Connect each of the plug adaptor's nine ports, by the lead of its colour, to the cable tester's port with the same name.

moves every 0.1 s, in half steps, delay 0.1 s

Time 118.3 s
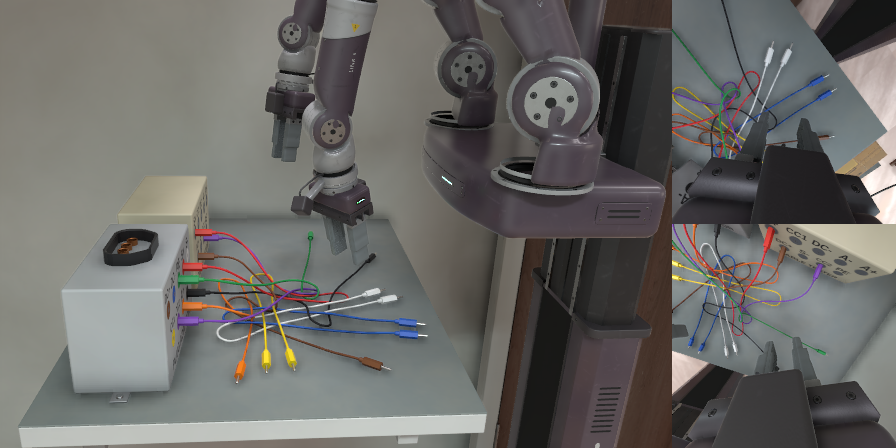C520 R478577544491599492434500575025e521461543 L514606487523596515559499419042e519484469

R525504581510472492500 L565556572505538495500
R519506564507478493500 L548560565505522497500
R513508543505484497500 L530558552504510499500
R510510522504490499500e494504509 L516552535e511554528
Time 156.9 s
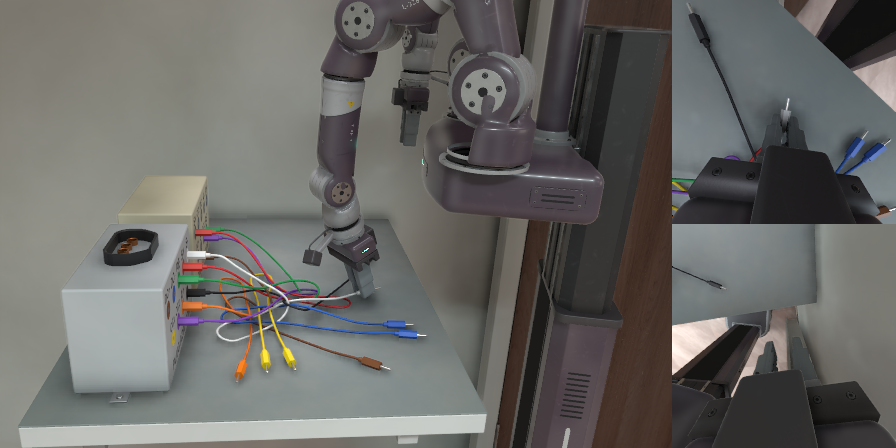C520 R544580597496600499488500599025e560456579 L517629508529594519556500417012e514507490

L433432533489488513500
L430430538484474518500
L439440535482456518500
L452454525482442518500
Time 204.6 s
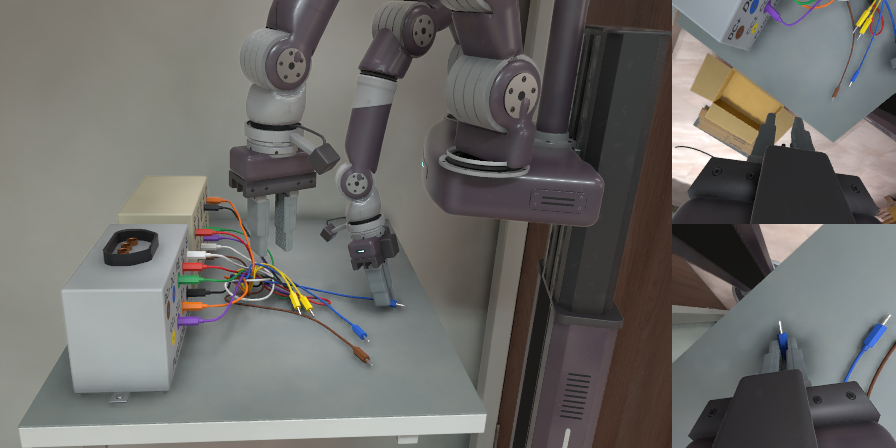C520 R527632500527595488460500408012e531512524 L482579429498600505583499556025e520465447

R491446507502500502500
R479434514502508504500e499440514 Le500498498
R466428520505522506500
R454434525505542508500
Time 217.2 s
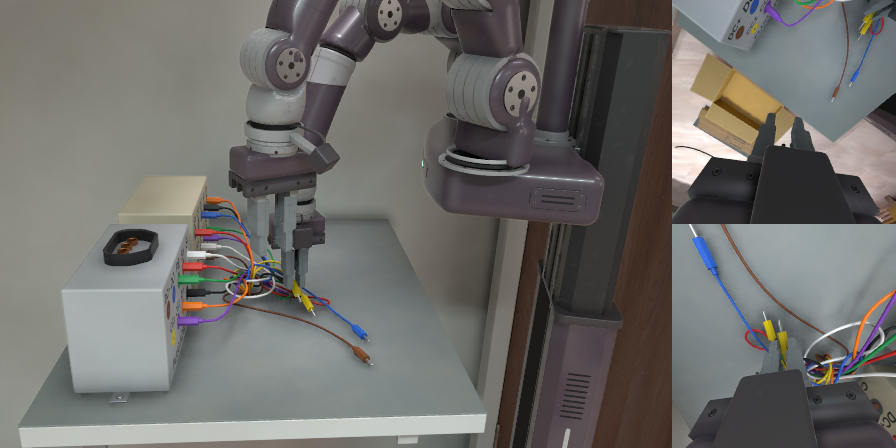C520 R486622496500600501407500464012e516506519 L482579429498600505583499556025e520465447

R477432531502550500500
R475448533498564498500
R477462531496568500500
R477470529494570501500
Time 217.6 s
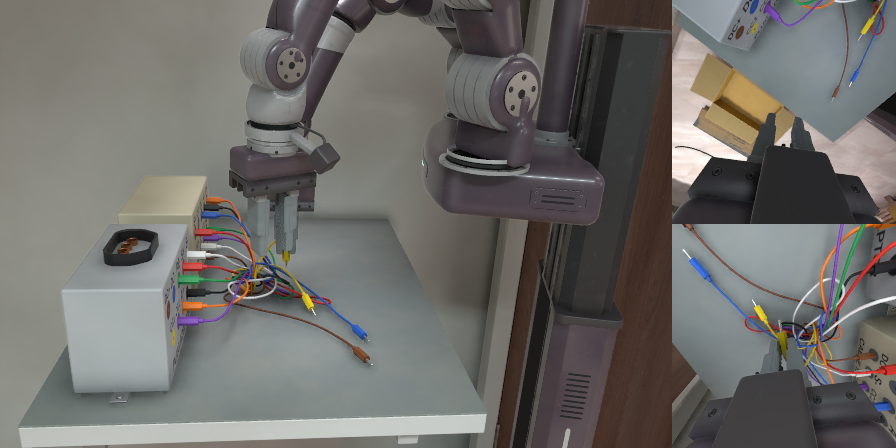C520 R480607503500600501400500504012e517495526 L482579429498600505583499556025e520465447

R477476527492570503500
R477480527490568505500
R475484527491568507500
R475488527491566509500
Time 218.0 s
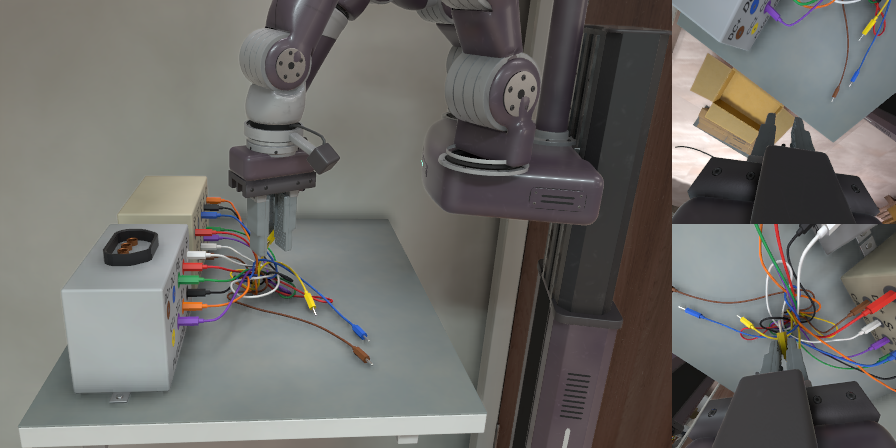C520 R474603508497600495415500553012e516491532 L482579428498600505583499556025e520465447

R471490529489566511500
R471490529489566513500
R467494532490566517500
R462496536492564521500
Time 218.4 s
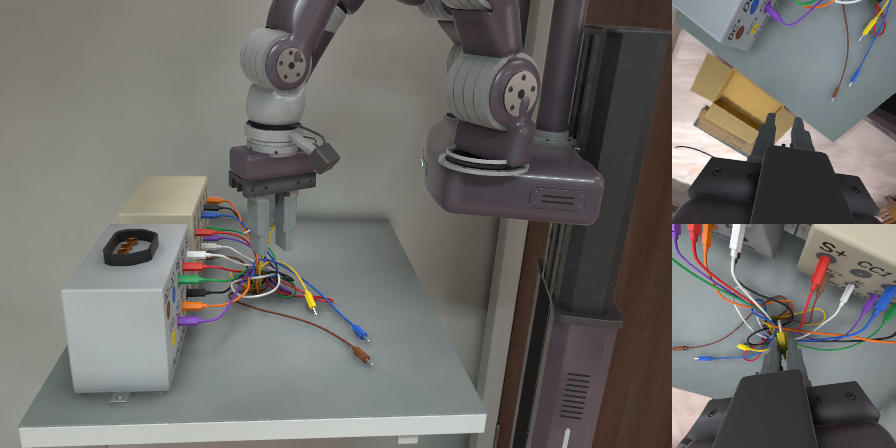C520 R468601514485599492451500587012e516489536 L482579429498600505583499556025e520465447

R452502543494558523500
R444506542495548525500
R448514538496528523500
R453518529498510516500
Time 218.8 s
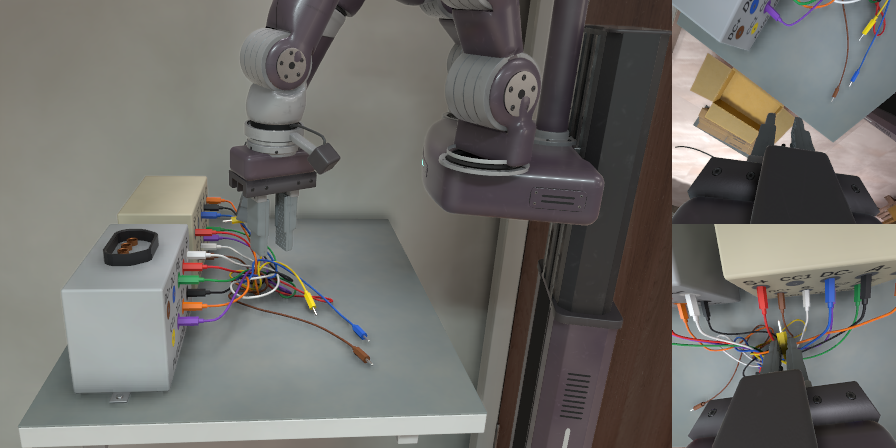C520 R457603522467594496489500599012e515493540 L482579429498600505583499556025e520465447

R466518518499502510500
R479514508
R490506503
hold
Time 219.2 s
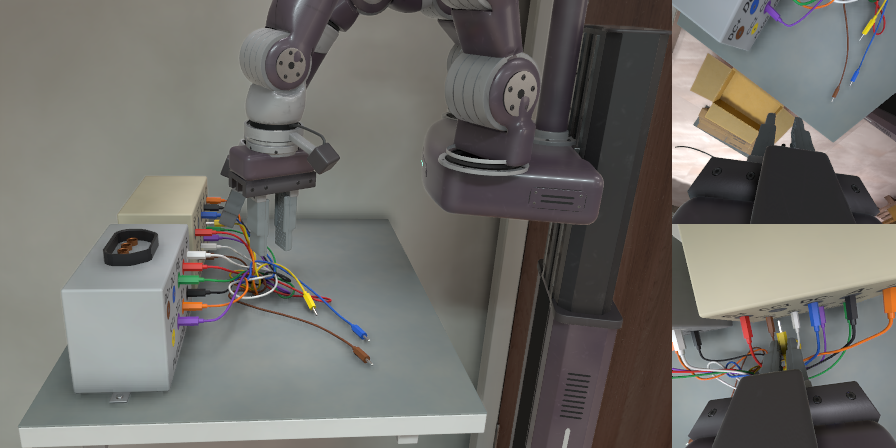C520 R450607525462592496491501600012e513498541 L482579429498600505583499556025e520465447

hold
hold
hold
R496498500502498500500
R490498499
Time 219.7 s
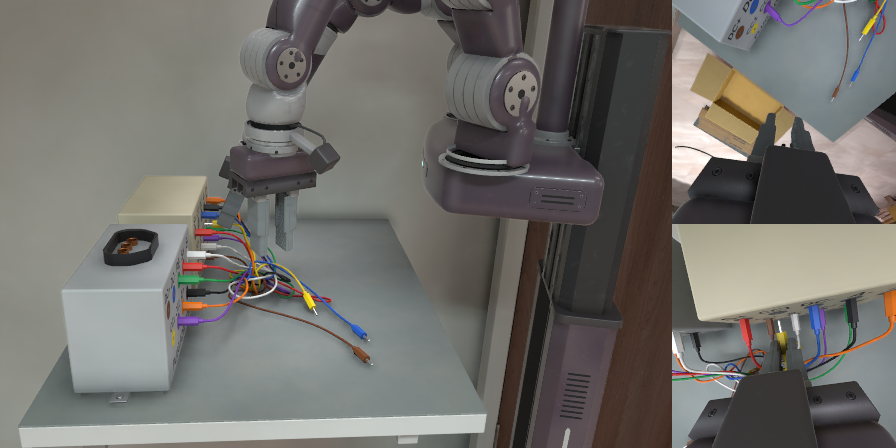C520 R450607525461592496491500600012e512498541 L482579429498600505583499556025e520465447

R488498499
R488498501
R490498501
R490498501
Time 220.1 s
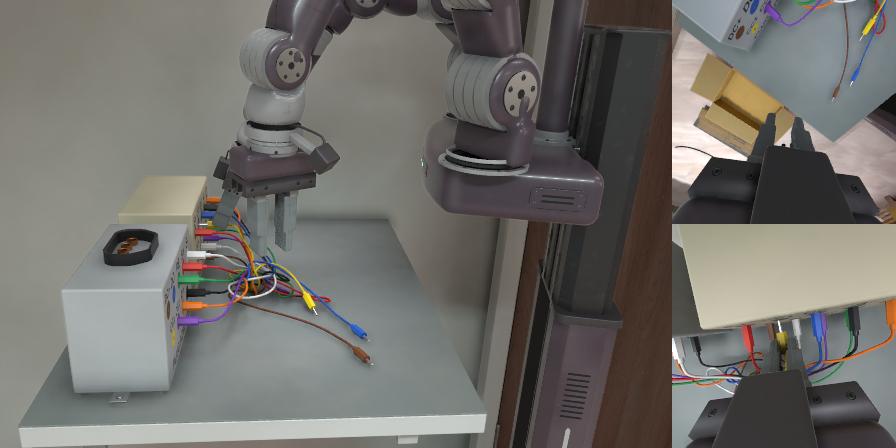C520 R447607525462592497490500600012e510499540 L482579428498600505583499556025e520465447

R486498501
R482498500
R478500500
R474500499e488504497 Le500500500
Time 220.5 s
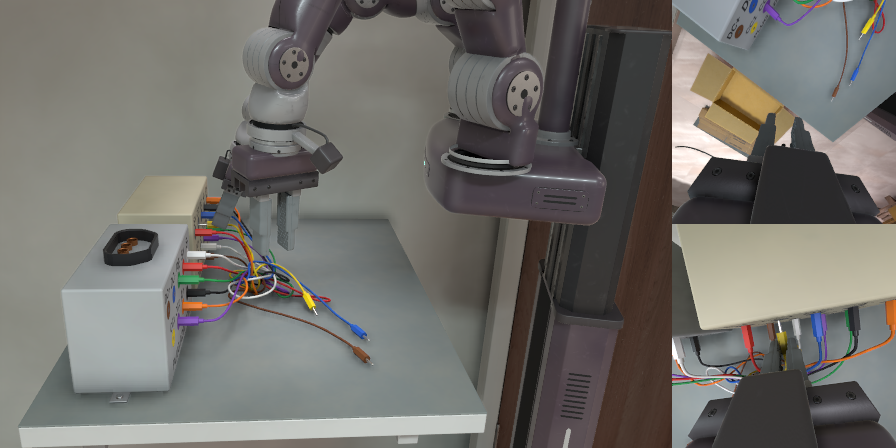C520 R447607525463593497490499600012e510500540 L483579428498600505583499556025e520465447

hold
hold
hold
hold
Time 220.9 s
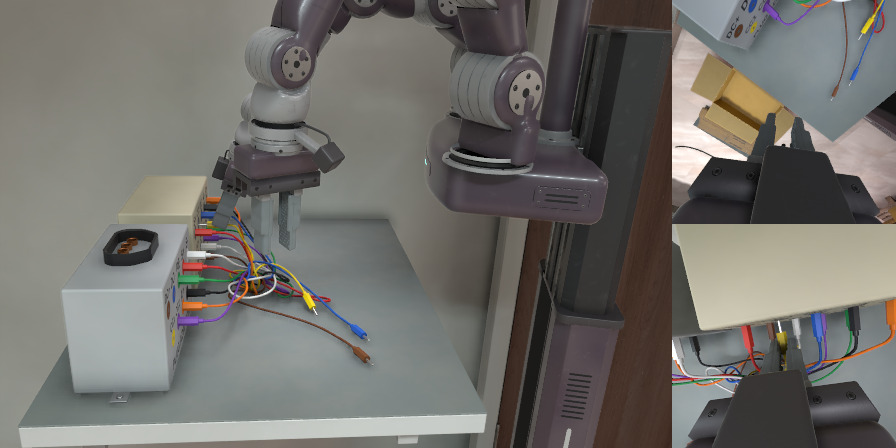C520 R447607525464593497490499600012e508499540 L483579429498600505583499556025e520465447

hold
R478498500
R482498500
R484496500
R486496499
R488494499
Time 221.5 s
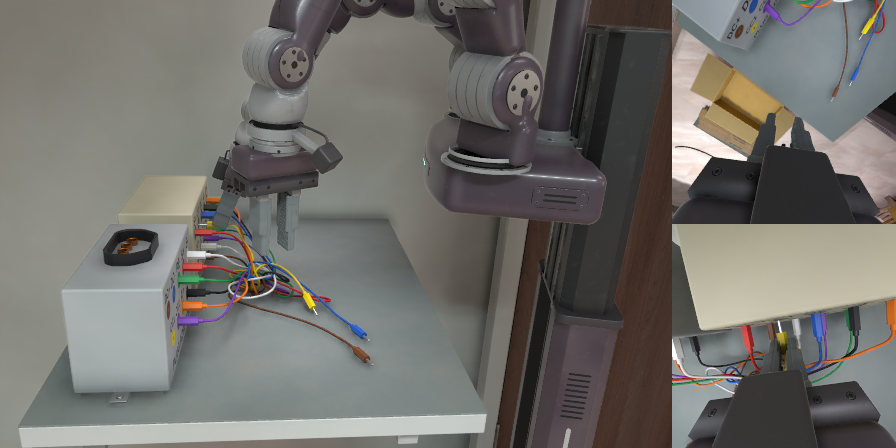C520 R447607525463593497490499600012e509499540 L483579428498600505583499556025e520465447

hold
R490496501
R492496499
R492494499
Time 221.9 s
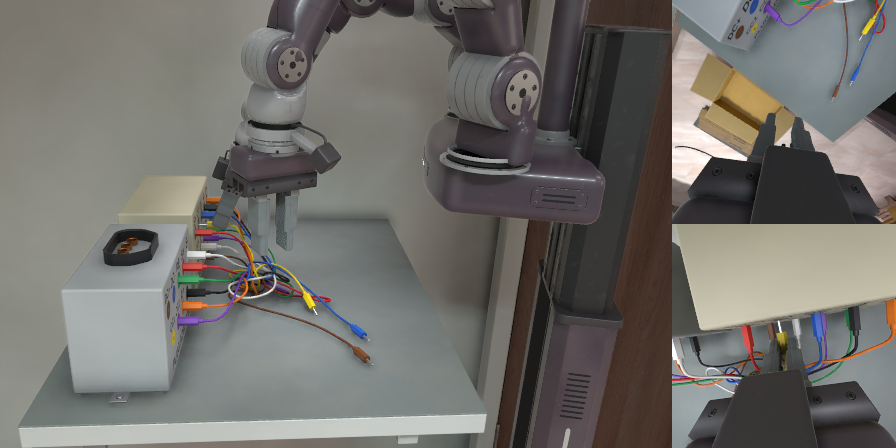C520 R447607525463593497490499600012e509499540 L483579428498600505583499556025e520465447

R492492499
hold
R492492503
hold
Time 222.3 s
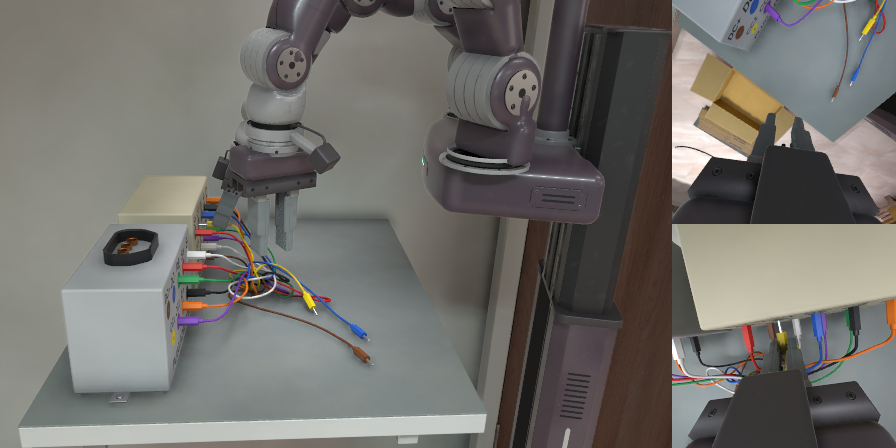C520 R447607525463593497490499600012e509498540 L482579429498600505583499556025e520465447

R492496505
hold
R494500505
hold
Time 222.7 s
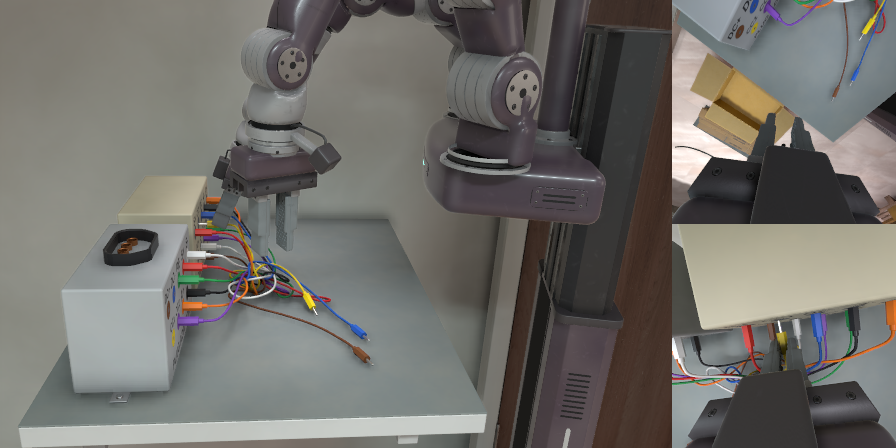C520 R447606525462592497490500600012e510499540 L483579428498600505583499556025e520465447

R496498500
R498496500500500502500
R498496500500500504500
R496496500501500506500
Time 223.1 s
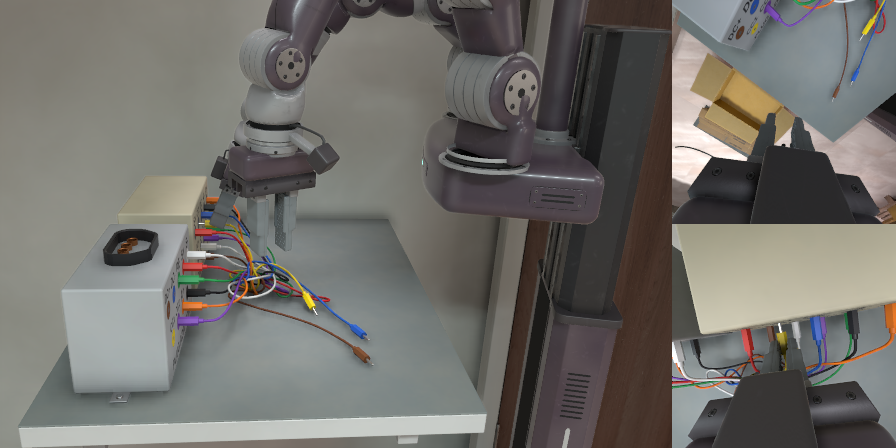C520 R446607525461592497490499600012e510499540 L482579428498600505583499556025e520465447

R494496501501500506500
R492494501499500506500
R492494501499500506500
R490494501
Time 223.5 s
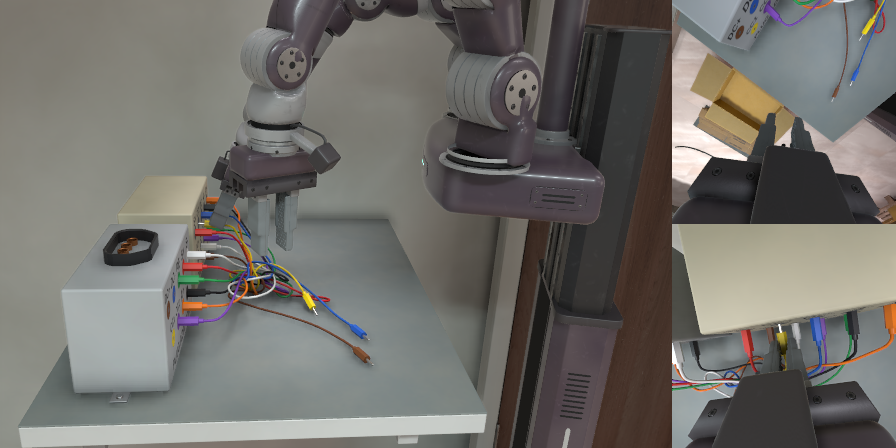C520 R446607525459591497491499600012e511500540 L483579429498600505583499556025e520465447

R490494501501500506500
R490494499
R490494499499500506500
hold
